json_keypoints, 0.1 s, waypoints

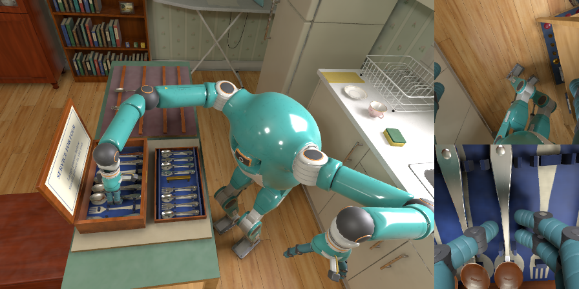R 638 -157 40, 3 -1 -100, 52 85 0, 16, tips 0 -17 145, 12 16 146, -12 16 147. L 319 440 186, -1 0 -100, 57 -82 -1, 126, tips 0 75 145, 12 -74 147, -12 -74 147. Base. Camera 747 426 914, -48 -48 -73, -77 63 10
{"right": {"points": [635.2, -155.8, 160.1, 629.2, -172.5, 40.1, 647.6, -142.1, 40.3], "thumb": [0.0, -17.0, 145.1], "index": [11.5, 15.7, 146.4], "middle": [-11.5, 15.5, 146.8]}, "left": {"points": [320.1, 440.2, 305.7, 360.7, 380.2, 185.3, 277.2, 500.1, 186.1], "thumb": [0.0, 75.1, 145.4], "index": [11.5, -74.0, 146.6], "middle": [-11.5, -74.0, 146.6]}, "base": [0.0, 0.0, 0.000]}

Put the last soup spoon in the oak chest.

{"right": {"points": [635.2, -155.8, 164.1, 629.0, -172.8, 44.1, 647.8, -141.8, 44.3], "thumb": [0.0, -16.9, 144.8], "index": [11.5, 16.2, 146.5], "middle": [-11.5, 16.0, 146.8]}, "left": {"points": [320.3, 440.3, 305.5, 360.9, 380.3, 185.1, 277.4, 500.2, 185.9]}, "base": [0.0, 0.1, 0.000]}
